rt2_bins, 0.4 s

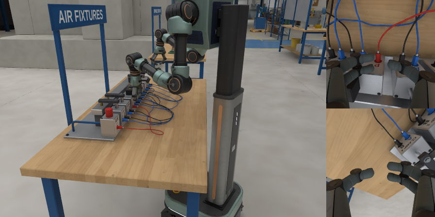R 562 -260 181, 15 -1 -99, 37 93 5, 23, tips 0 -21 129, 12 19 131, -12 19 131. L 347 242 93, 5 -9 -99, -43 90 -10, 23, tips 0 21 129, 12 -19 131, -12 -19 130. Base. Camera -590 1305 584, 54 -76 -37, -82 -58 -1

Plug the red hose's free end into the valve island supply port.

0 128 129 128 128 128 128 208 128 128 128 128 128 128 128 128 128 114 161 164 128 128 128 207 128 128 128 128 128 128 128 128 128 128 128 128
